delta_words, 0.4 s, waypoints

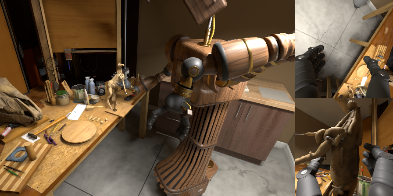R -209 599 1300, -68 -61 -41, -37 -20 91, 101, tips 0 -60 145, 23 58 146, 0 58 146, -23 58 146. L 97 414 492, -26 95 -15, -96 -28 -7, 104, tips 0 63 146, 23 -59 147, 0 -59 147, -23 -59 147. Camera 844, 4 50 86, 100 -7 0

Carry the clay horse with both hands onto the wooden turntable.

R left 19 up 20 near 13 tipnear 1 ccw 1 tipleft 3 close 13t500504500i500492500m500492500r500492500 L left 11 down 42 near 37 tipaway 25 ccw 10 close 27t500489500i500518500m500518500r500518500
